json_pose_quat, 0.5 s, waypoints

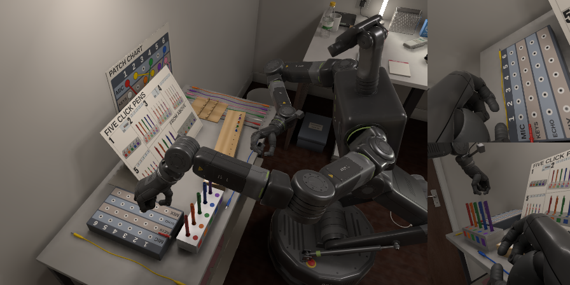R 375 112 855, 3 89 -45, 86 20 46, 4, tips 17 33 106, 18 61 108, 6 43 74, -10 40 66, -21 39 60. L 669 433 946, -10 12 -99, -99 -11 9, 8, tips 17 -31 107, 18 -63 108, 6 -43 74, -10 -40 66, -21 -39 60. Base. Camera 442 915 1695, 10 -71 -70, -99 -14 0
{"right": {"position": [0.375, 0.112, 0.855], "rotation": [0.249, -0.430, -0.735, -0.462], "gripper": 0.004, "thumb": [0.017, 0.033, 0.106], "index": [0.018, 0.061, 0.108], "middle": [0.006, 0.043, 0.074], "ring": [-0.010, 0.040, 0.066], "little": [-0.021, 0.039, 0.060]}, "left": {"position": [0.669, 0.433, 0.946], "rotation": [0.012, -0.741, 0.667, 0.079], "gripper": 0.008, "thumb": [0.017, -0.031, 0.107], "index": [0.018, -0.063, 0.108], "middle": [0.006, -0.043, 0.074], "ring": [-0.010, -0.040, 0.066], "little": [-0.021, -0.039, 0.060]}, "base": [0.000, 0.000, 0.000]}

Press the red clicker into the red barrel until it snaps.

{"right": {"thumb": [0.018, 0.033, 0.107], "middle": [0.006, 0.044, 0.074]}, "left": {"position": [0.653, 0.445, 0.913], "rotation": [0.017, -0.899, 0.422, 0.114], "thumb": [0.018, -0.031, 0.107]}}
